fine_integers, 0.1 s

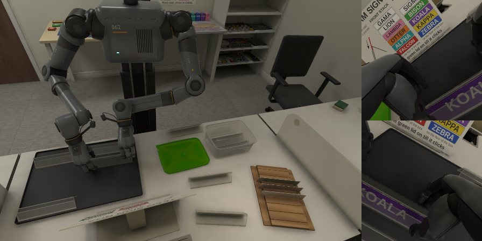R 445 -226 34, -29 18 -94, 96 10 -28, 43, tips 17 17 123, 26 76 124, 6 77 125, -13 40 67. L 445 -74 68, 6 1 -100, -99 -11 -6, 60, tips 17 15 121, 25 -62 125, 6 -62 125, -14 -62 121. Base. Camera 1032 29 814, -71 18 -68, 18 98 7
44518,-22616,3395,-19068,-20524,981,4253,1659,1729,12349,2620,7602,12442,560,7663,12468,-1313,4048,6671,44510,-7421,6765,-23018,20677,-560,5997,1732,1480,12102,2482,-6163,12479,560,-6171,12457,-1391,-6191,12112,0,0,0

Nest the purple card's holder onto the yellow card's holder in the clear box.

44517,-22629,3408,-19069,-20525,983,3525,1659,2329,12349,2620,7202,12442,560,7163,12468,-1317,4047,6681,44523,-7411,6772,-23017,20675,-558,5985,1743,1516,12090,2509,-6157,12417,560,-6248,12532,-1414,-6201,12122,0,2,-2
